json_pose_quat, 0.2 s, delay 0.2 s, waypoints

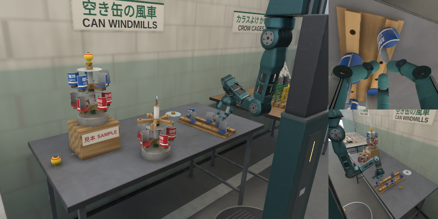R 386 -58 117, 17 20 -97, 14 96 22, 15, tips 0 -16 152, 13 8 152, -13 8 152. Base. Camera -562 1093 643, 77 -56 -32, -58 -81 2
{"arm": {"position": [0.386, -0.058, 0.117], "rotation": [0.076, 0.081, 0.988, 0.106], "gripper": 0.015, "thumb": [0.000, -0.016, 0.152], "index": [0.013, 0.008, 0.152], "middle": [-0.013, 0.008, 0.152]}, "base": [0.000, 0.000, 0.000]}

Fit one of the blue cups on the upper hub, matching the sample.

{"arm": {"position": [0.386, -0.060, 0.111], "rotation": [0.076, 0.094, 0.987, 0.107], "index": [0.014, 0.008, 0.152], "middle": [-0.014, 0.008, 0.153]}, "base": [0.000, 0.000, 0.001]}
